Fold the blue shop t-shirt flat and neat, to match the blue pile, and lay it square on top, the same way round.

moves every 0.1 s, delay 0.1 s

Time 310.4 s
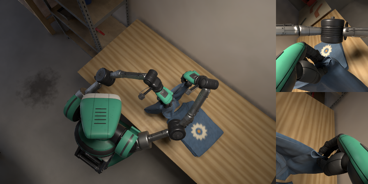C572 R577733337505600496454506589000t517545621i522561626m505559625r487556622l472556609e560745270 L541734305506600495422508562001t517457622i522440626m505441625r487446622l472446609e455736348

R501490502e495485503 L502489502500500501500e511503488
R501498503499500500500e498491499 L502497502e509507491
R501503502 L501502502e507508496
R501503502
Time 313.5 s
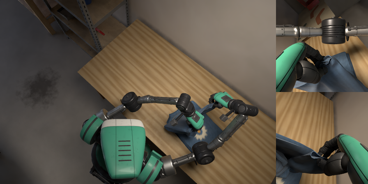C572 R615731302505600495455507589000t517545621i522561626m505559625r487556622l472556609e595740236 L579731270505600495422507562001t517457622i522440626m505441625r487446622l472446609e498738307

B489441499
B489441499
B489442498
B489443498
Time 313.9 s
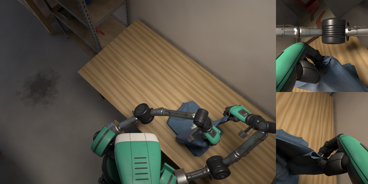C572 R633730284505600495455507589000t517545621i522561626m505559625r487556622l472556609e612740218 L597731252505600495423507563001t517457622i522440626m505441625r487446622l472446609e516738290

B490445499
B491448499
B491451499
B491454499
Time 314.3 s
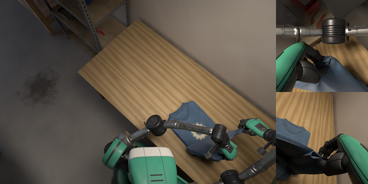C572 R650730267505600495456507589000t517545621i522561626m505559625r487556622l472556609e629740202 L613731236505600495423507563001t517457622i522440626m505441625r487446622l472446609e533738273

B492458499
B493462499
B494467499
B495472499
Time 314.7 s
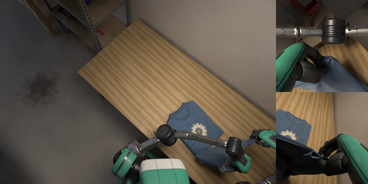C572 R663730254505600495456507590000t517545621i522561626m505559625r487556622l472556609e642740189 L626731223505600495423507563001t517457622i522440626m505441625r487446622l472446609e546738261

B496477499
B496482500
B497488500
B499494500
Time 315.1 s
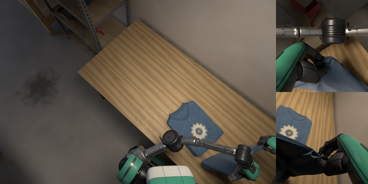C572 R670731247505600495456507590000t517545621i522561626m505559625r487556622l472556609e649740182 L634731216505600495423507563001t517457622i522440626m505441625r487446622l472446609e553738254

hold
hold
hold
hold
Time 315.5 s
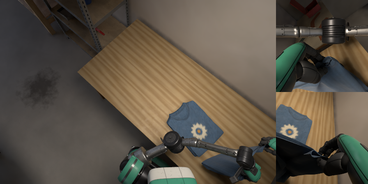C572 R671731246505600495456507590000t517545621i522561626m505559625r487556622l472556609e650740180 L634731215505600494423507563001t517457622i522440626m505441625r487446622l472446609e554738252

hold
hold
hold
hold
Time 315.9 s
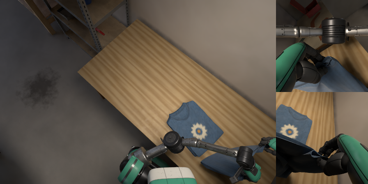C572 R671730246505600495456507590000t517545621i522561626m505559625r487556622l472556609e650740180 L634730215505600495423507563001t517457622i522440626m505441625r487446622l472446609e554738252

hold
hold
hold
hold
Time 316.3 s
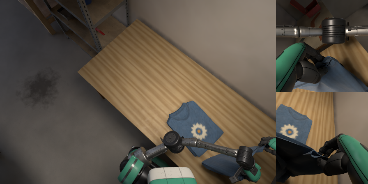C572 R671730246505600495456507590000t517545621i522561626m505559625r487556622l472556609e650740180 L634731215505600495423507563001t517457622i522440626m505441625r487446622l472446609e554738253

hold
hold
hold
hold
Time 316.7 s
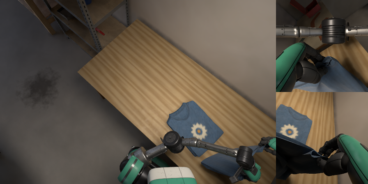C572 R671730246505600495456507590000t517545621i522561626m505559625r487556622l472556609e650740180 L634731215505600495423507563001t517457622i522440626m505441625r487446622l472446609e554738253

hold
R498502501 L498502501
R497506502 L497506502e496505509
R496511504499500499500e504504493 L496511504499500499500e494507516
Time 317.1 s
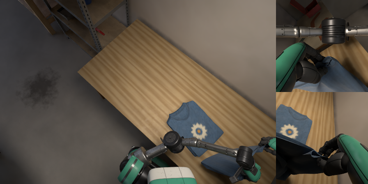C572 R671731246505600495456507590000t517545621i522561626m505559625r487556622l472556609e650740180 L634731215505600495423507564001t517457622i522440626m505441625r487446622l472446609e554739253

R495514505e504503490 L495514506e491507520
R493516506499500499500e504505490 L493516508e488509522
R492518508499500500500e504509494 L492518508499500499500e487510523
R492519509499500499500e503510497 L491519509498501499500e487511523
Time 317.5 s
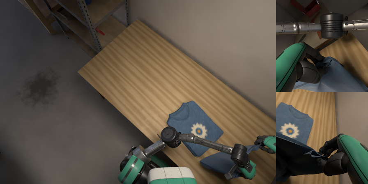C572 R669736248506600493456509589000t517545621i522561626m505559625r487556622l472556609e652742177 L632736217506600494423508563001t517457622i522440626m505441625r487446622l472446609e550742260

R491519509498500499500e503510499 L491518510498501499500e485510522
R491518510498500499500 L491517510498500499500e483508521
R490517510498500499500 L490517510498500499500e481507521
R490516510498500498500 L489517511498500499500e481506520
